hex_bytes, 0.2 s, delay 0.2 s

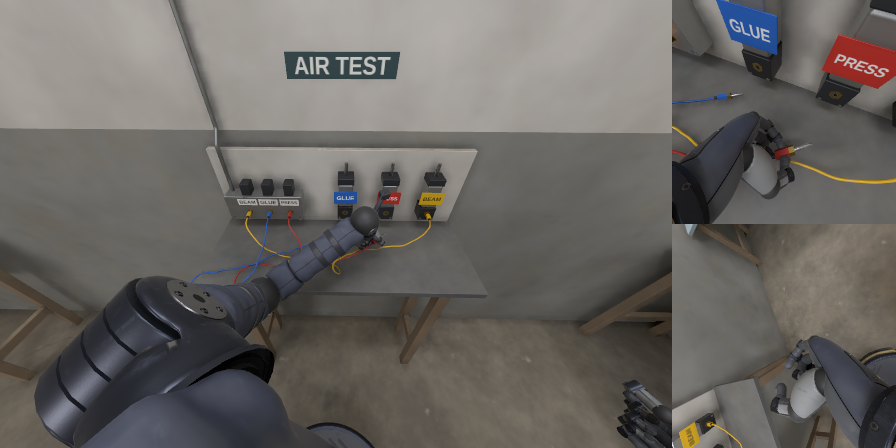R 483 458 99, -17 25 95, 56 82 -12, 13, tips 18 27 107, 18 67 107, 6 43 75, -10 40 66, -21 39 59. L 138 551 519, 61 79 8, 58 -38 -72, 2, tips 17 -34 107, 18 -57 107, 7 -45 63, -10 -41 57, -22 -41 52. Base. Head 39 42. Camera 606, 0 67 74, 100 0 0

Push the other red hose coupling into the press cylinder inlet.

800800800800800800DBC8008008008008008008008008008008008008008008008EE8428457A490F552FFF800800800800800800800800800800800800800800800800800800800800
